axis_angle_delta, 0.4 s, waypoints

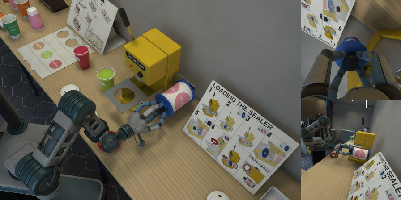R 569 293 170, 66 75 0, -73 64 23, 45, tips 0 -32 158, 33 0 158, 0 33 159, -32 0 159. Base. Camera 624 -417 1150, -8 61 -79, 99 14 1

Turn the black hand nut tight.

position: 0.0 0.1 0.0; rotation: 0.65 0.76 0.00 31.9; gripper: 2.8; thumb: 0.0 1.6 -0.7; index: -2.3 0.0 -1.0; middle: 0.0 -2.4 -1.1; ring: 2.5 0.0 -1.1
base: 0.0 0.0 0.0
